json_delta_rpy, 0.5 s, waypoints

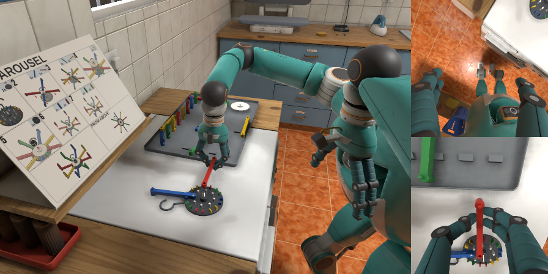R 506 -199 41, 1 -1 -100, -89 46 -1, 7, tips 0 -12 145, 12 13 146, -12 11 146. L 346 136 206, 0 0 -100, 0 -100 0, 126, tips 0 75 145, 12 -74 147, -12 -74 147. Base. Camera 707 483 589, -21 -82 -54, -97 26 -1

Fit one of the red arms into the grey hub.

{"right": {"position": {"x": -1.7, "y": 0.4, "z": -7.6}, "rotation": {"roll": 1.6, "pitch": 3.0, "yaw": 2.6}, "grip": 0.00, "thumb": {"thumb_x": 0.0, "thumb_y": 13.0, "thumb_z": -6.0}, "index": {"index_x": 0.0, "index_y": -10.4, "index_z": -4.0}, "middle": {"middle_x": 0.0, "middle_y": -11.5, "middle_z": -4.9}}, "left": {"position": {"x": -0.1, "y": 0.1, "z": -0.1}}, "base": {"forward": 0.1, "left": 0.2, "turn_left": 0.0}}
